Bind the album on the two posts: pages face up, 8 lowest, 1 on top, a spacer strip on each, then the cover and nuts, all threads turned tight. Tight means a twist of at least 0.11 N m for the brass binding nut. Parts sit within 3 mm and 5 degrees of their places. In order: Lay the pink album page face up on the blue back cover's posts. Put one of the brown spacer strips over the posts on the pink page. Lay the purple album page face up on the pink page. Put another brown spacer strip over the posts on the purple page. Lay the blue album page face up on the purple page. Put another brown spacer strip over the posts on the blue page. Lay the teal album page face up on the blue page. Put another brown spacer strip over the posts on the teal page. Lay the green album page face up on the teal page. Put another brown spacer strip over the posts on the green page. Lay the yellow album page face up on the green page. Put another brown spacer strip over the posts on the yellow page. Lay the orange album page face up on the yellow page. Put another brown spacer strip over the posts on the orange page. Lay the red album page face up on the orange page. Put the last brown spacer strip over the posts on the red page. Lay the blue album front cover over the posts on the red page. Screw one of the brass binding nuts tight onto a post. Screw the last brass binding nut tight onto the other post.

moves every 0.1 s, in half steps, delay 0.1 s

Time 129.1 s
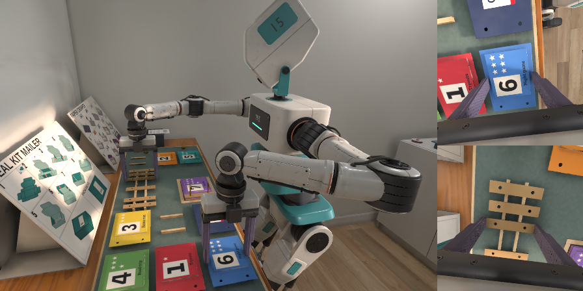C520 R426623478500600500597500524105e474560536 L509622378500600499597500524084e581556356

hold
L500500500500500500494
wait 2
L498490502
L497478510
L491456533
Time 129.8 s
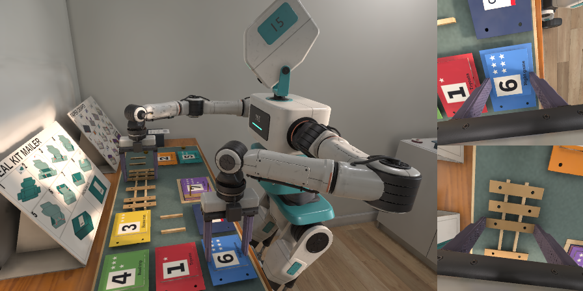C520 R426623478500600500597500524105e474560536 L509620378500600499597500524084e581556356

L483438558
L475440583
L468456602
L467478610
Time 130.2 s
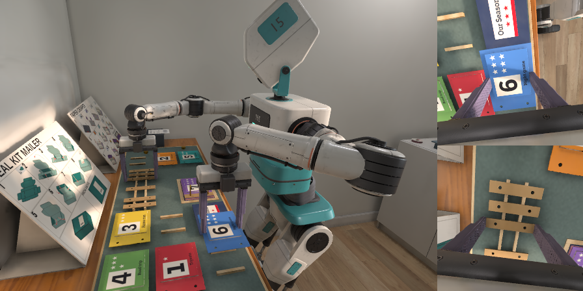C520 R426623478500600500597500524105e474560536 L505609393500600499597500524084e572548357

L467494612
L467500612
L465500612
L465502612
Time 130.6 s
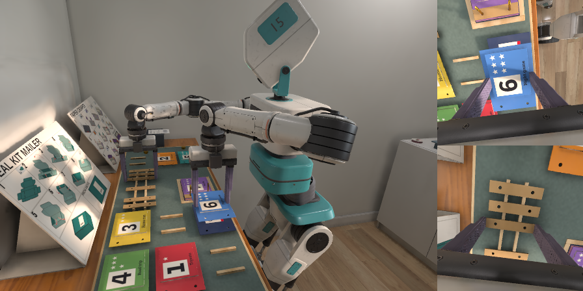C520 R426623478500600500597500524105e474560536 L497607418500600498597500524084e552536364

L464502614e413464566
L465502612e416468574
L465500612e421476579
L465502612e426484584
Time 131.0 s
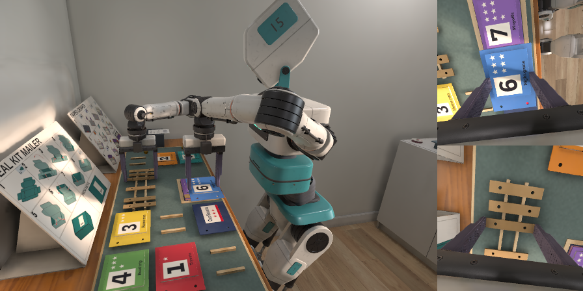C520 R426623478500600500597500524105e474560536 L490607443501600498597500524084e532529379

L465502610e434490587
L469500598e445494581
L473500583e459498569
L482500554
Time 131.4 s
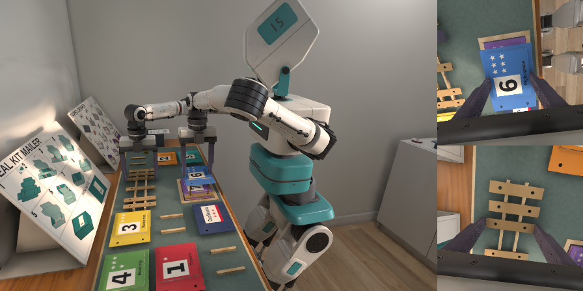C520 R426623478500600500597500524105e474560536 L483607465501600499597500524084e517526398

L490502527
L495500509
L498500502502500500500
hold
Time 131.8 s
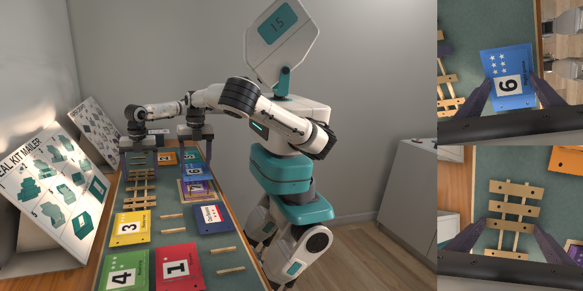C520 R426623478500600500597500524105e474560536 L481607471500600499597500524084e513526405

hold
hold
L503500492
L504502484
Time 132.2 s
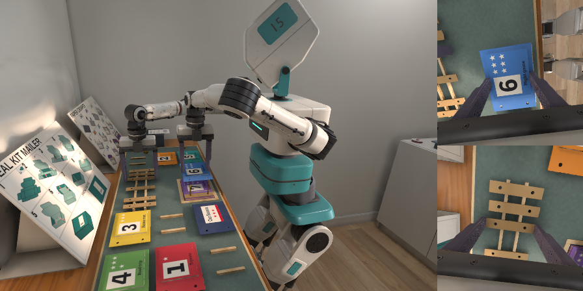C520 R426623478500600500597500524105e474560536 L481607471500600500597500524084e513526405

L505504481
L505506481
L504506486
L501508494
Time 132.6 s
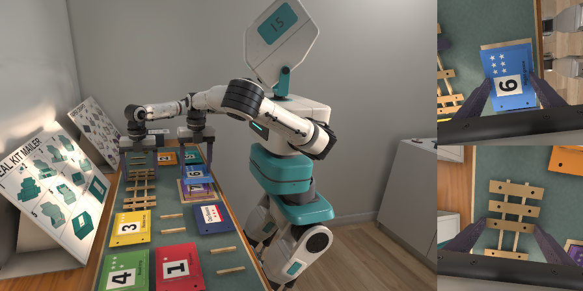C520 R426623478500600500597500524105e474560536 L482608467500600500597500524084e515526401

L500508498
L500508498
L500514498
L500520500
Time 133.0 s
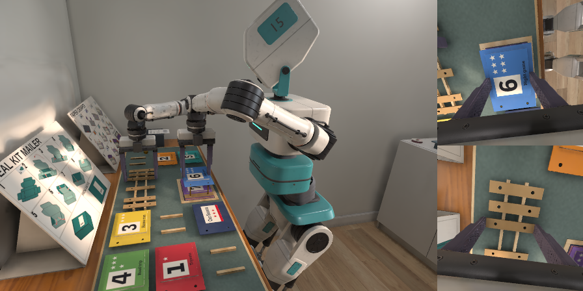C520 R426623478500600500597500524105e474560536 L482610466500600500597500524084e515527400

L500528502
L500532500
L500532498e495506503
L500526500e497498506
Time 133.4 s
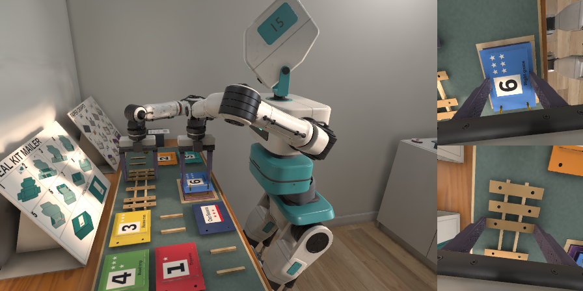C520 R426623478500600500597500524105e474560536 L482617466500600500597500524084e513530401

L500516500e497500506
L500510500500502500510e499498504
Le500498502
hold
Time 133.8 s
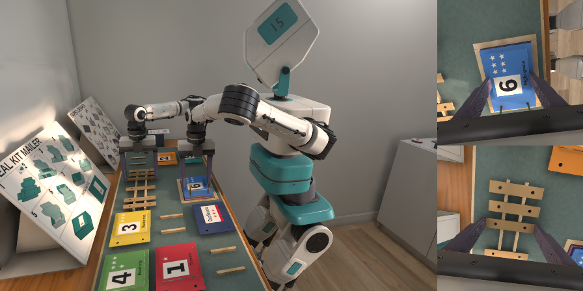C520 R426623478500600500597500524105e474560536 L482620466500600500597500524084e513529402

hold
hold
hold
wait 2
L500490500
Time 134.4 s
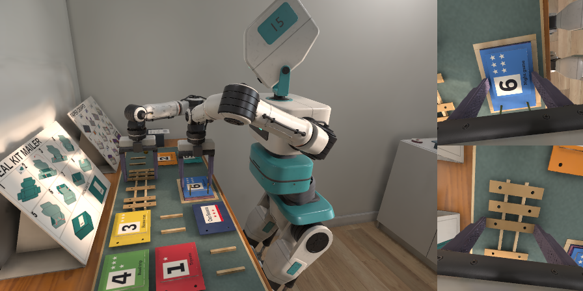C520 R426623478500600500597500524105e474560536 L482620466500600500597500523094e513529402

L497478495
L487456478
R500498500 L477442454500498500523
R504490499 L463450424
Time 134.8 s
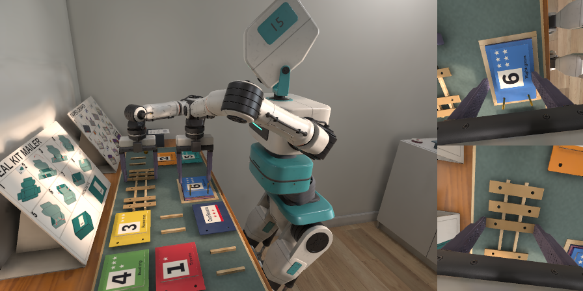C520 R426623478500600500597500524105e474560536 L480613463500600500597500524094e515527400

R510478498 L451468399
R531456497 L443484384
R556438492 L442496380
R582438490 L442500380
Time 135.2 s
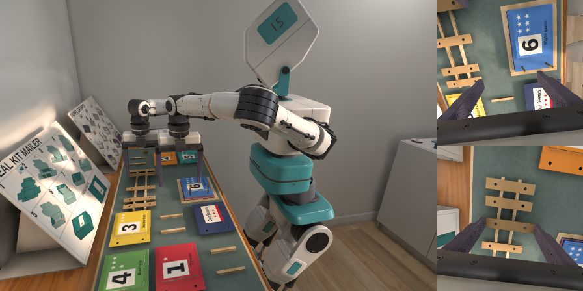C520 R431615478500600500597500524105e473557539 L469607440500600501597499524117e522529389

R601454487 L441502382
R609476486 L447502395
R613494487 L455500412
R612502485 L470500443
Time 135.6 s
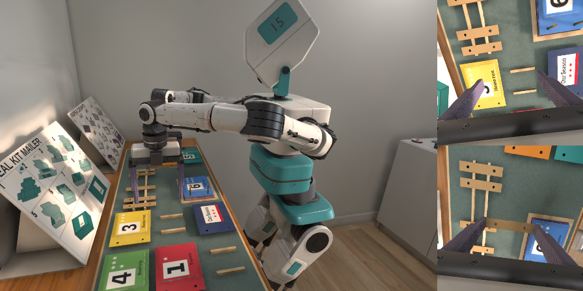C520 R453607475499600500597501524105e473553546 L457607416501600501597499524117e524534382

R610504484 L484500471
R599504487 L494500489
R585504489
R556504490
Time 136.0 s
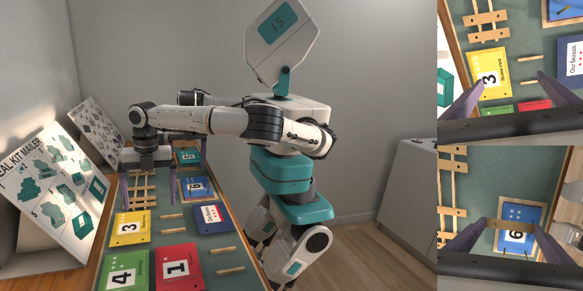C520 R476607472499600500597501524105e473553546 L454607409500600500597500524117e524536382

R527504494
R510502498
hold
hold
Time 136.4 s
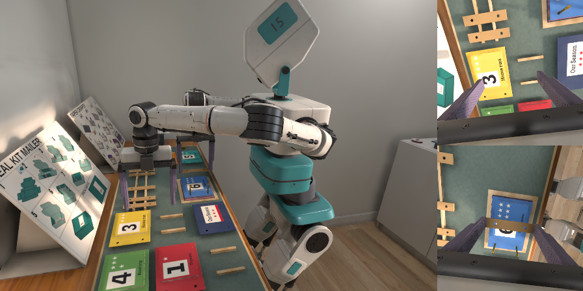C520 R481608471500600500597500524105e473553544 L454607410500600500597500524117e524536382

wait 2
R501500494
R505500483
R511502457
R516502436
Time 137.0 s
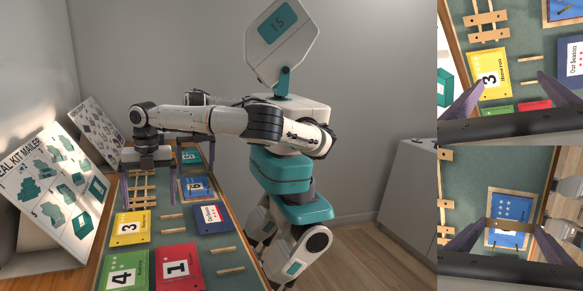C520 R482608468500600500597500524105e473553543 L454607410500600500597500524117e524536382

R517502426500500502500
R517504428
R512504449
R506504475
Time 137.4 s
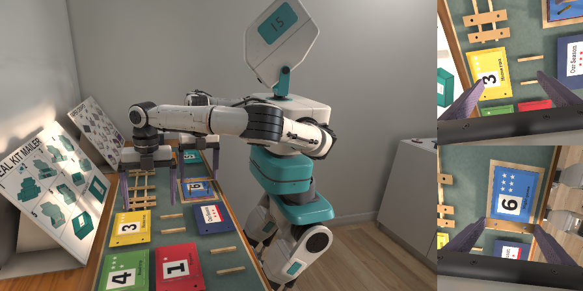C520 R486609453500600501597500524105e476552527 L454607410500600500597500524117e524536382

R502506488
R501508494
R501508496
R500506498
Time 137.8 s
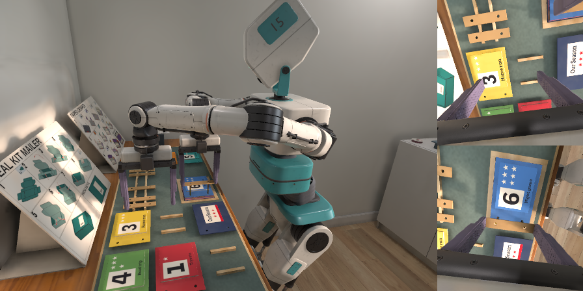C520 R486610450500600500597500524105e478553524 L454607410500600500597500524117e524536382

R500506500
R500506500
hold
hold
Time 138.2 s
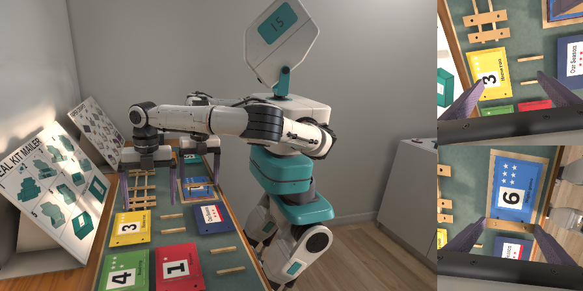C520 R486611450500600500597500524105e478553524 L454607410500600500597500524117e524536382

hold
R500512502
R500526502
R500534500
R500534498
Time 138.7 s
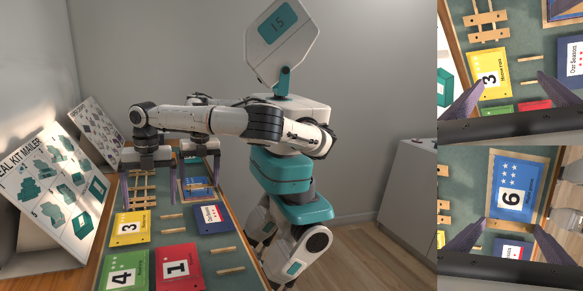C520 R486614450500600500597500524105e477555524 L454607410500600500597500524117e524536382

R500528500
R500516500500500500510
R500506500
hold
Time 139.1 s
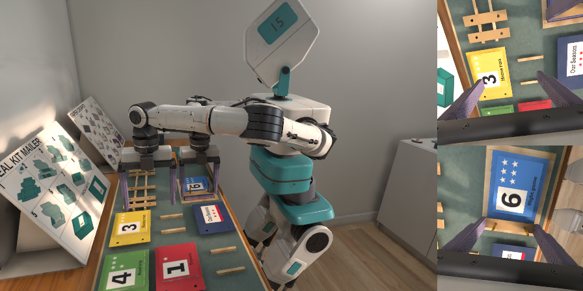C520 R486620450500600500597500524105e477558524 L454607410500600500597500524117e524536382

hold
hold
hold
R500490500
R500478500
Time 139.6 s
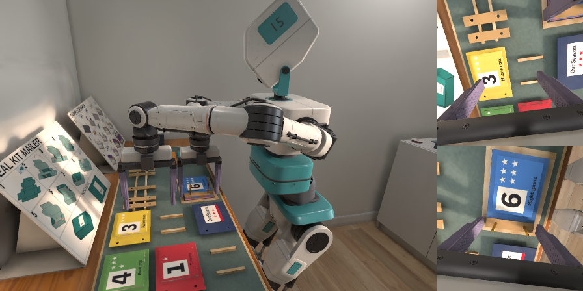C520 R486620450500600500597500524115e477558524 L454607410500600500597500524117e524536382

R500456500
R500440502500500500481
R498450514
R493466529
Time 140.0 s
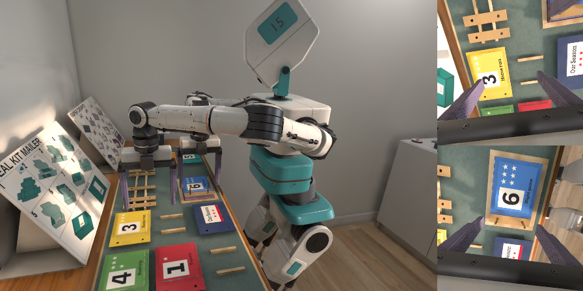C520 R486610450500600500597500524115e477553524 L454607410500600500597500524117e524536382

R487484559
R480496588
R477500608
R476500614
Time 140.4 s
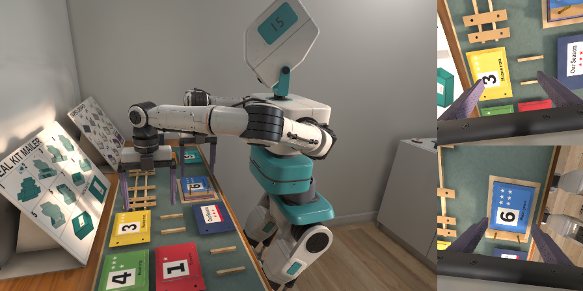C520 R483607466499600500597501524096e474552536 L454607410500600500597500524117e524536382

R476500616
R476502616
R476504616
R476504618
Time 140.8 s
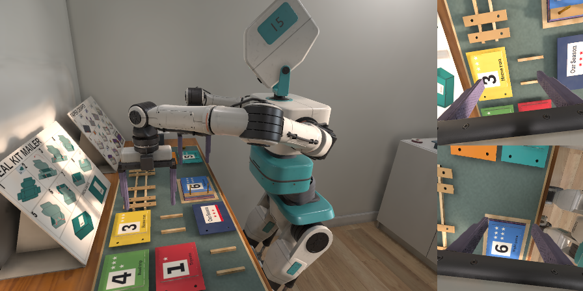C520 R478607488499600499597501524096e473554562 L454607410500600500597500524117e524536382

R476508618
R476516616e546510608
R476520614
R477520612
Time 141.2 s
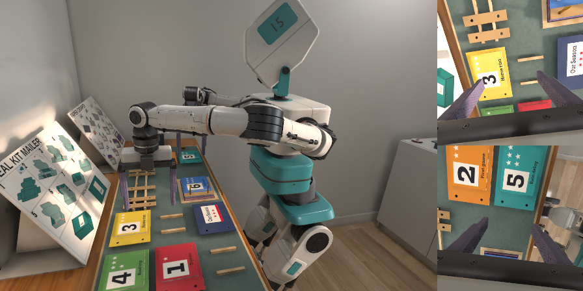C520 R472610517499600499597501524096e481557587 L454607410500600500597500524117e524536382

R478520602
R481518586
R487510557
R494504527
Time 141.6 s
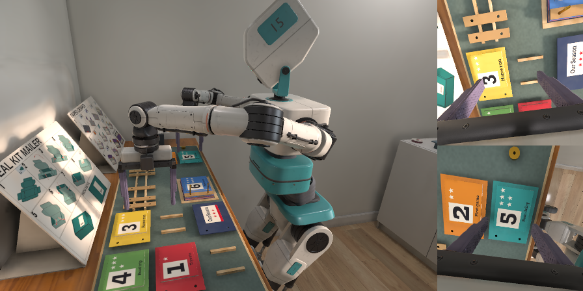C520 R468613536500600499597500524096e495560606 L454607410500600500597500524117e524536382

R498502510
hold
hold
hold
R498506500
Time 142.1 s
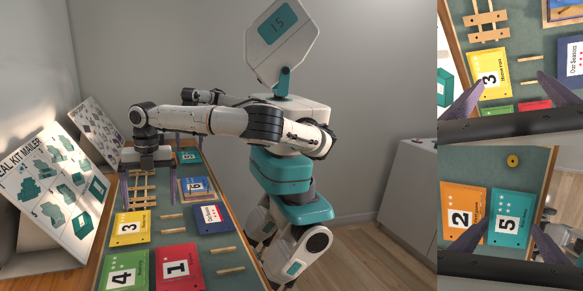C520 R468614540500600500597500524096e497561608 L454607410500600500597500524117e524536382

R500514500
R500522502
R500526502
R500526502
